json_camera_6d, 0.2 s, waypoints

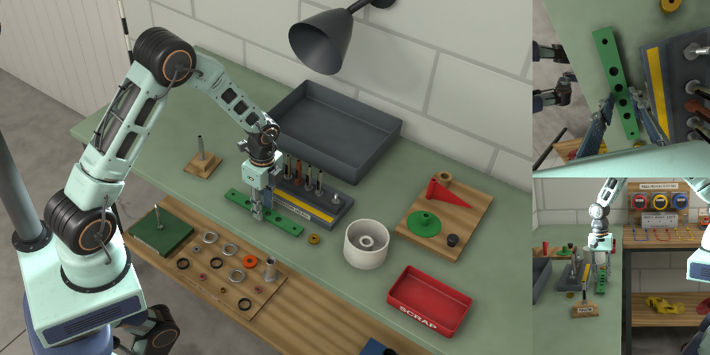R -8 81 1593, 1 70 72, 60 -58 55, 34. Base. Camera 2025, -1 -70 -71
{"arm": {"position": [-0.008, 0.081, 1.593], "rotation": [-0.800, -0.423, 0.426, 0.600, -0.578, 0.553], "gripper": 0.034}, "base": [0.000, 0.000, 0.000]}

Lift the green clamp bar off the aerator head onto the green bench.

{"arm": {"position": [-0.008, 0.085, 1.598], "rotation": [-0.806, -0.417, 0.420, 0.592, -0.584, 0.556], "gripper": 0.050}, "base": [0.000, 0.000, 0.000]}
